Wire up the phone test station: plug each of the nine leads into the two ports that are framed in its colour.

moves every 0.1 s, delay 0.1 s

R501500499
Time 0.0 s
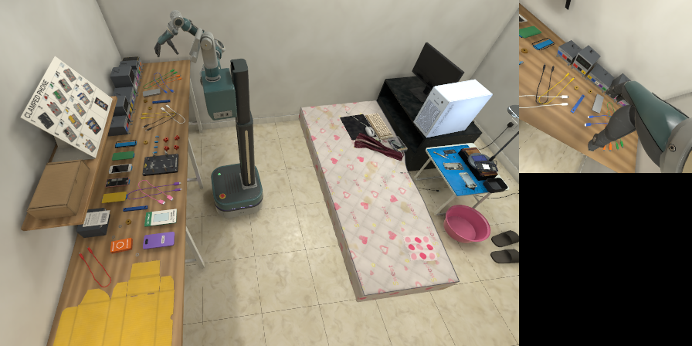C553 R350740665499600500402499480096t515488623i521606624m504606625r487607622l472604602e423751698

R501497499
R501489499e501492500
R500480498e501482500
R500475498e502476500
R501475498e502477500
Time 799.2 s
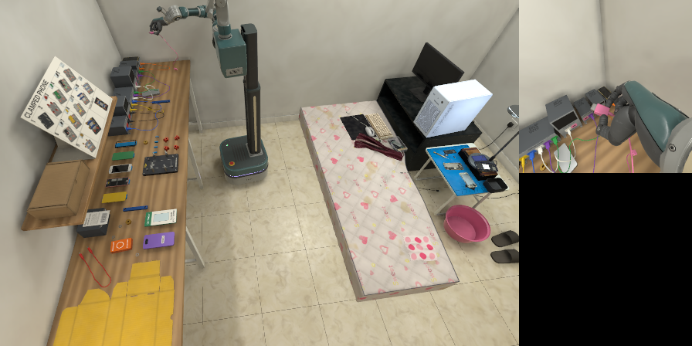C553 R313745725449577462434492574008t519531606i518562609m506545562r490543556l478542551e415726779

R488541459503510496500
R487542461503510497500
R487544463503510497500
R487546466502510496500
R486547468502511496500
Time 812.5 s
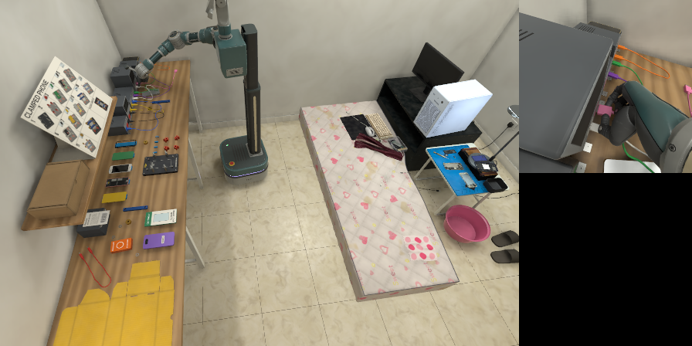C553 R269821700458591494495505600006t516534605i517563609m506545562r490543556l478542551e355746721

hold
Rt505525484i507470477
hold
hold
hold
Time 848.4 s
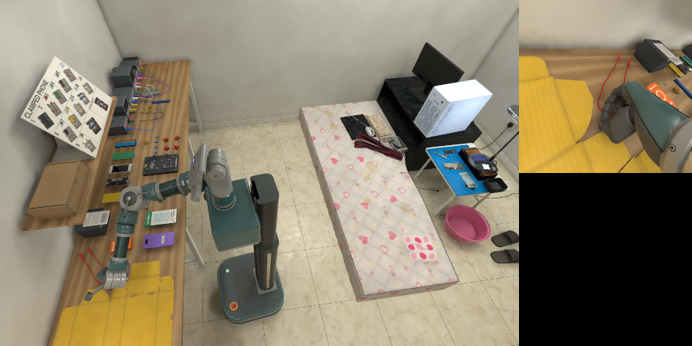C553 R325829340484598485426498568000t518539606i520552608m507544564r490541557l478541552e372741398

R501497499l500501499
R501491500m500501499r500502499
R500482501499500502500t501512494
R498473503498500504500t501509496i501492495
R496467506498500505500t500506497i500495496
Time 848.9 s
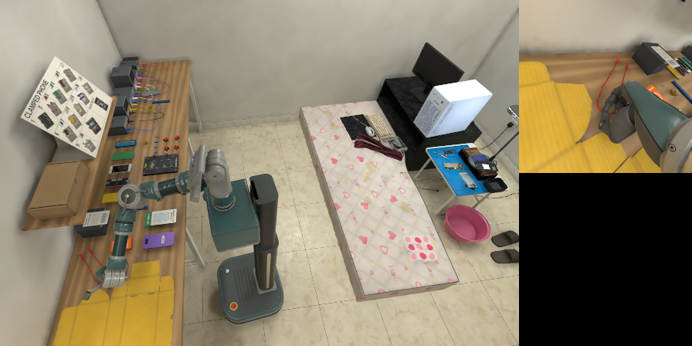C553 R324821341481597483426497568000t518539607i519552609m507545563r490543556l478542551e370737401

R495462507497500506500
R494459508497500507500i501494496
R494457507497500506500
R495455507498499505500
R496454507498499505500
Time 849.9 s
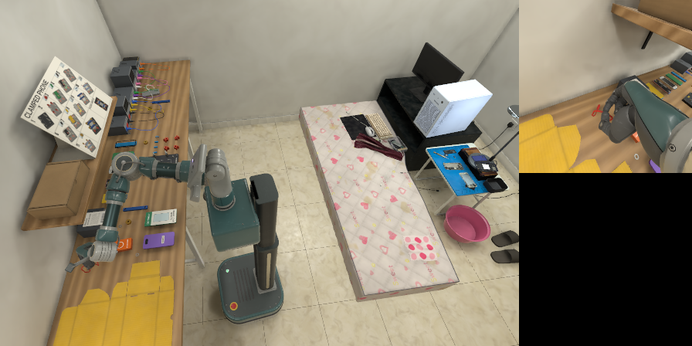C553 R320777348465590474428492569000t518540607i519552608m507545563r490543556l478542551e370711420

R514456508497503503500e507475514
R521459510498505502500
R527461512498506502500t501506497
R531465516499507501500
R534469521500508500500t501508496i502492495
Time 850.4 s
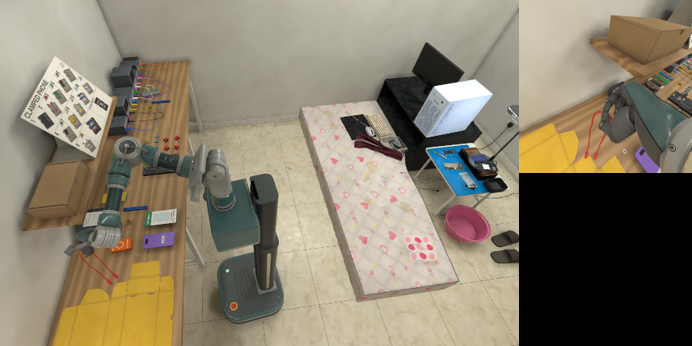C553 R330756354459587473434492575000t518540607i519552608m507545563r490543556l478542551e374699427

R535473528500509500500t501509495i502491495e511481518
R534478535501509500500t501510495i502490494e516474522
R532482543501509500500t500511494i500490493e522468527
R531486549501510499500t502512493i503489492e525470533
R527490553500509499500e528475538
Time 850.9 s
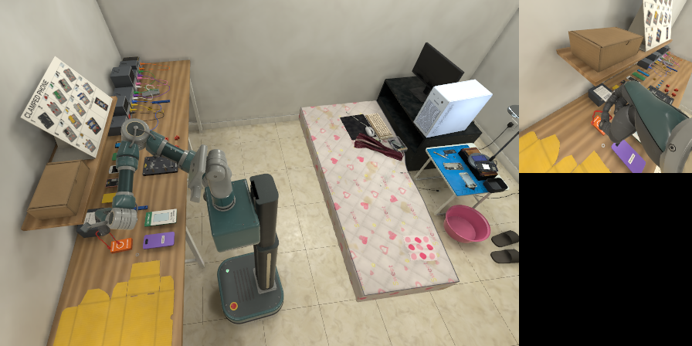C553 R347745373454587480447492584000t518540607i520552609m507545563r490543556l478542551e383685440

R522492555501508499500i502488492e528486543
R515494555501507499500e526499548
R508496555501506498500e525512552
R500497555501504498500e527519554
R496498556502503498500
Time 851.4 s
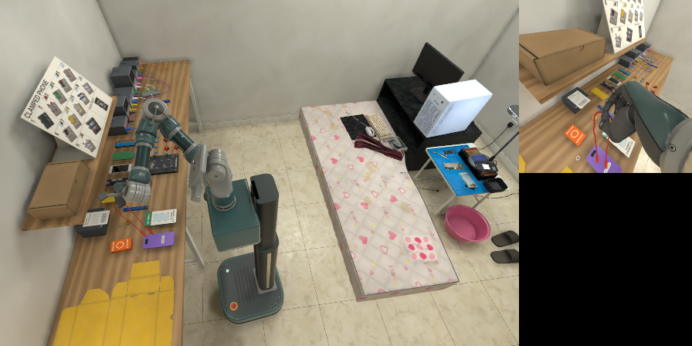C553 R353743402455588485456493589000t518540607i519552609m507545563r490543556l478542551e398686464

R494499556502503498500
R493499555502503498500
R492499555501503498500
R492498555501503499500
R493499553502503499500
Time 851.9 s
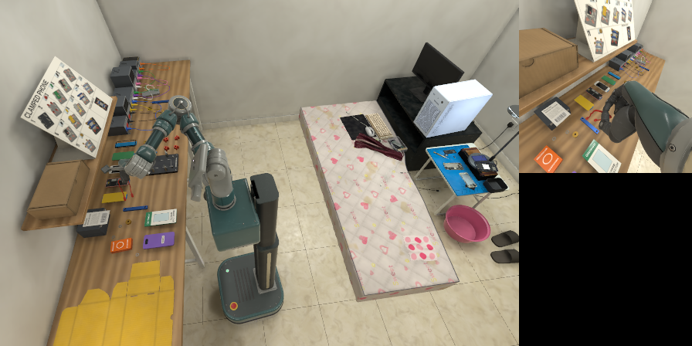C553 R349743431458590488460493591000t518540607i519552609m507545563r490543556l478542551e414704487

R494499546502503499500
R496499535501502499500
R497498524
R499499514501501500500t501509495i502491494
R500499505t500506497i501494496
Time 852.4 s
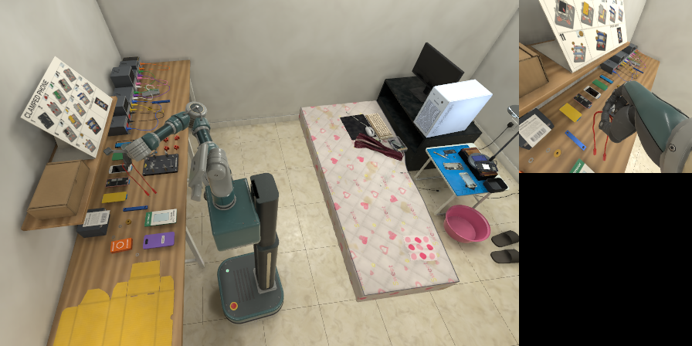C553 R347743449460591491462492592000t518540607i519552609m507545563r490543556l478542551e424717494

hold
hold
hold
hold
hold
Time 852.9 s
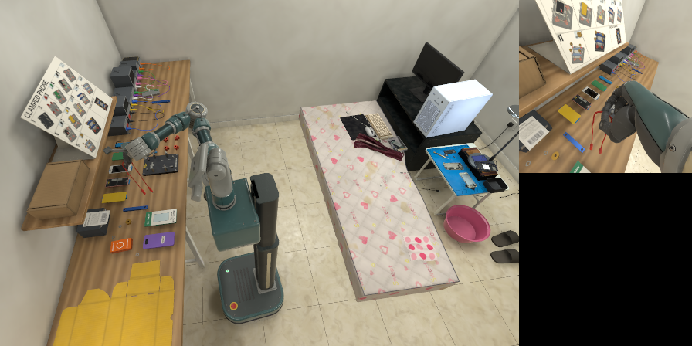C553 R347743448459591491463492592000t517540607i519552609m507545563r490543556l478542551e423717494

hold
hold
hold
hold
hold
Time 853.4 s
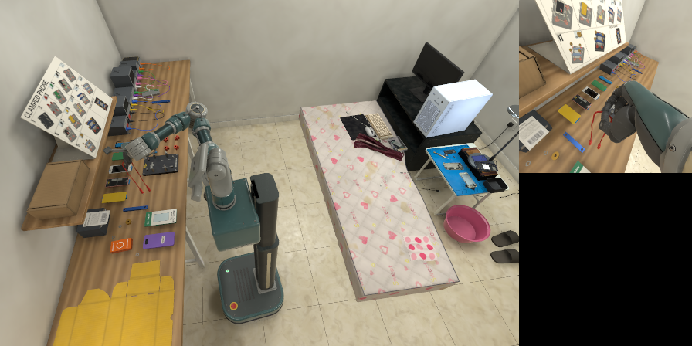C553 R347743448459591491463492592000t517540607i519552609m507545563r490543556l478542551e423717494

hold
hold
hold
hold
hold
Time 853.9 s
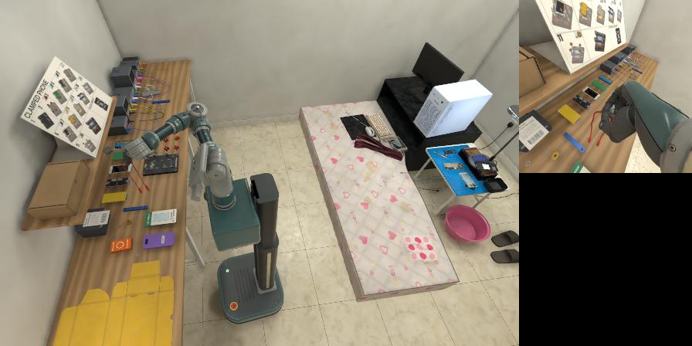C553 R347743448459591491463492592000t517540607i519552609m507545563r490543556l478542551e423717494

B499497500
B499494500
B498489500
B497486500
B496482500
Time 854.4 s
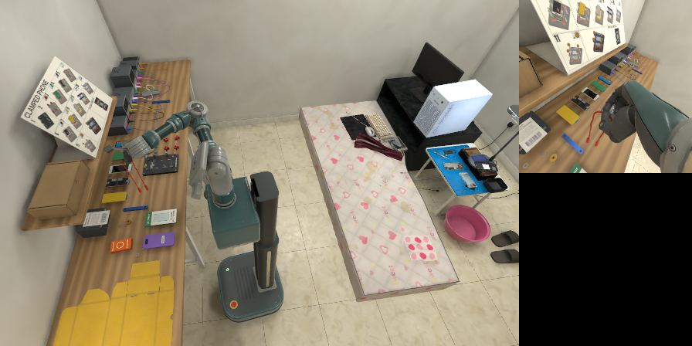C553 R347743452459591491463492592000t517540607i519552609m507545563r490543556l478542551e423718498

B496479500
R502499499 B496476500
B495473500
B494471500
B493468500
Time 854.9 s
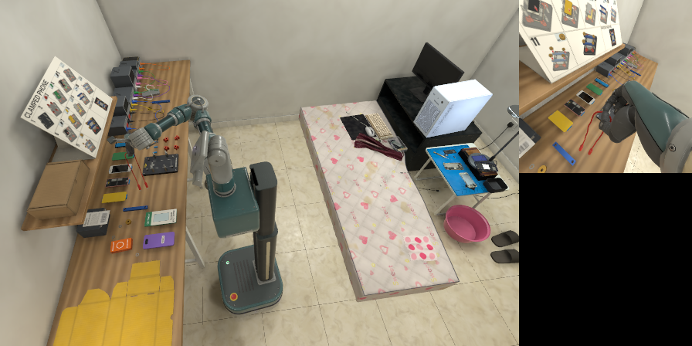C553 R346743465459591491463492592000t517540607i519552609m507545563r490543556l478542551e423718511

B493465500
B492462500
B492459500
B491457500
B491455499
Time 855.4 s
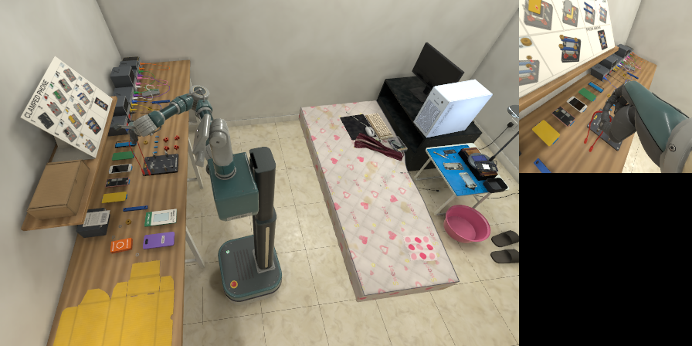C553 R345743485459591491463492592000t517540607i519552609m507545563r490543556l478542551e422718531

B491453499
B491451500
B490449500
B489448500
B489447500
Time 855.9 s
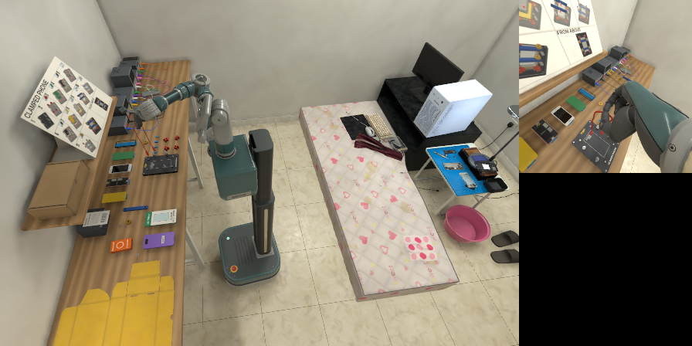C553 R344743511459591492463492592000t517540607i519552609m507545563r490543556l478542551e421718557

B489446500
B489446500
B489445500
B489445500
B489444500
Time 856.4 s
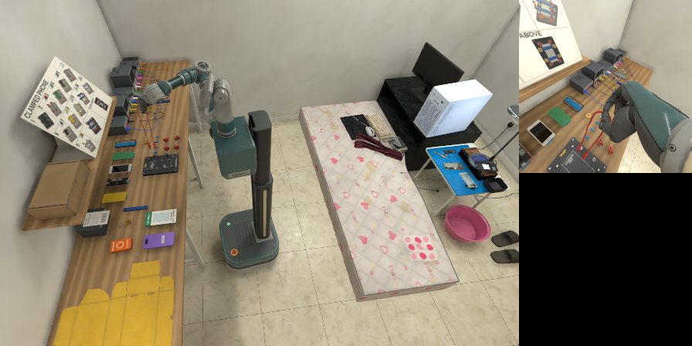C553 R343743539459591491463492592000t517540607i519552609m507545563r490543556l478542551e420717585

B489445499
B489445500
B489445500
B489446500
B490447499
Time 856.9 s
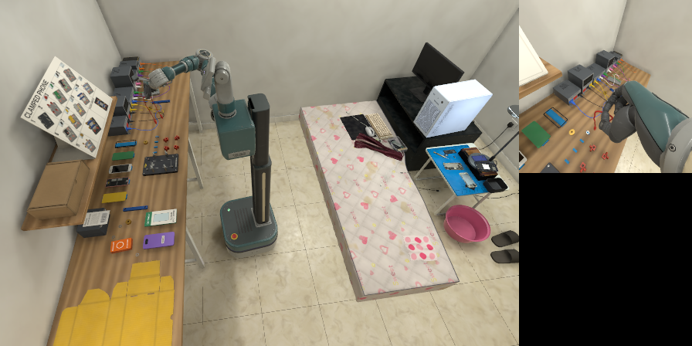C553 R342743571459591491463492593000t517540607i519552609m507545563r490543556l478542551e418717614

B490449500
B490450500
B490452500
B491453500
B491455500
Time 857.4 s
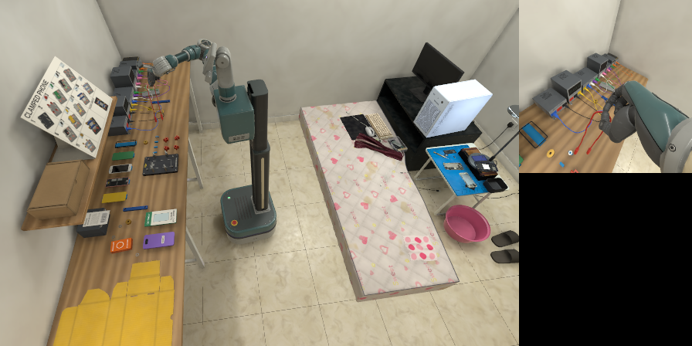C553 R341743594459591492463492593000t517540607i519552609m507545563r490543556l478542551e417717640

B492457500
B492460500
B493463500
B493465500
B493468500
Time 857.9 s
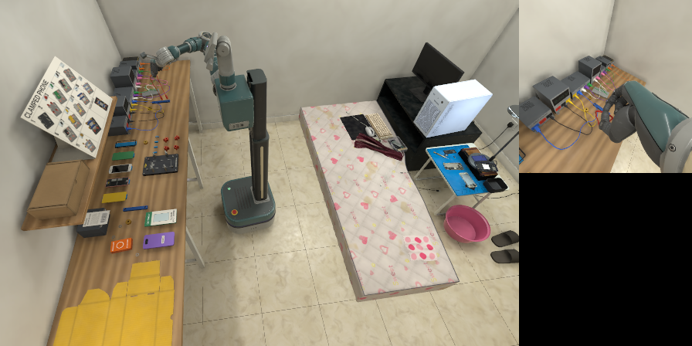C553 R340743615459591492463492593000t517540607i519552609m507545563r490543556l478542551e416717661

B494471500
B495474500
B496477499
B496480500
B496483500
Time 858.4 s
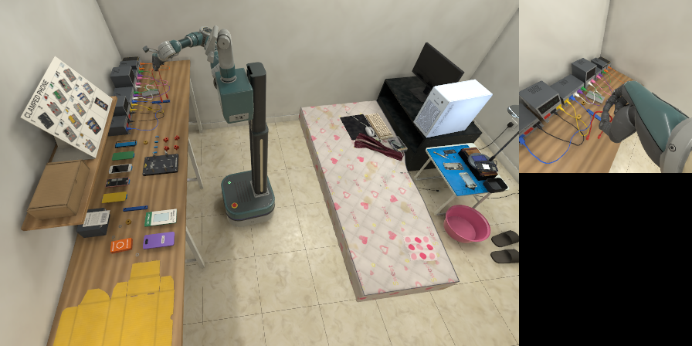C553 R339743629459591492463492593000t517540607i519552609m507545563r490543556l478542551e416717674

B497487500
B498490500
B499494500
hold
hold
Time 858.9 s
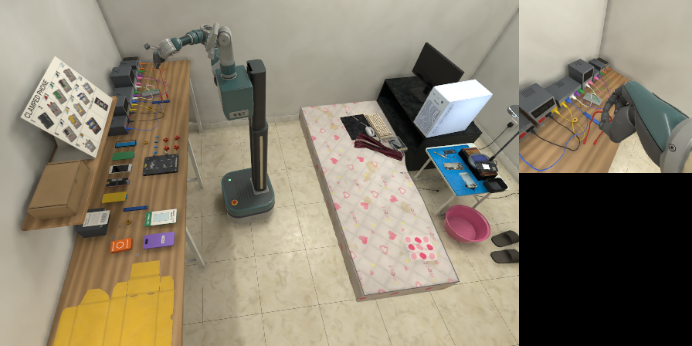C553 R339743633459591491463492593000t517540607i519552609m507545563r490543556l478542551e415717679

hold
hold
R501504502
R501510503500500499500
R500519506500500497500
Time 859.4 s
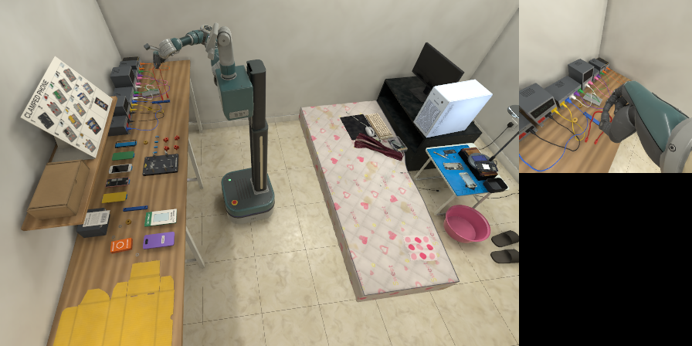C553 R339745634460591491463493593000t517540607i519552609m507545563r490543556l478542551e416719679

R499525507501500496500
R500532508501500496500
R501535506501500496500
R502534503500500497500
R502531498500500498500
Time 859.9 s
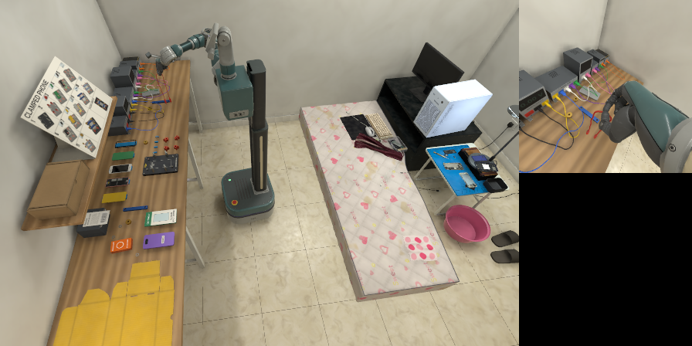C553 R339761637466594492462494592000t517540607i519552609m507545563r490543556l478542551e418723680

R505528491
R507525485
R510523479e488498496
R512522475e483497493
R514522470
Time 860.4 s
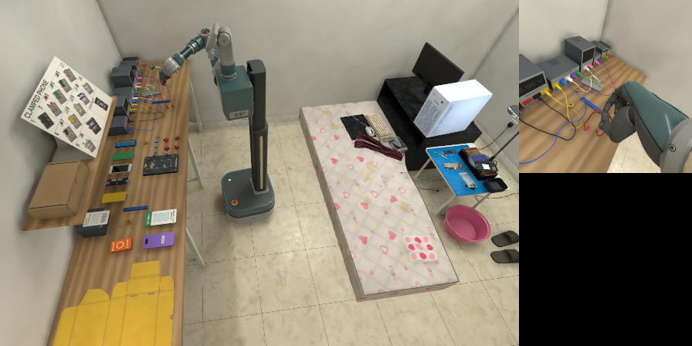C553 R342774630467594493462494592000t517540607i519552609m507545563r490543556l478542551e413722678

R515522467
R516524465
R516527464
R516529464
R516531465e459499466
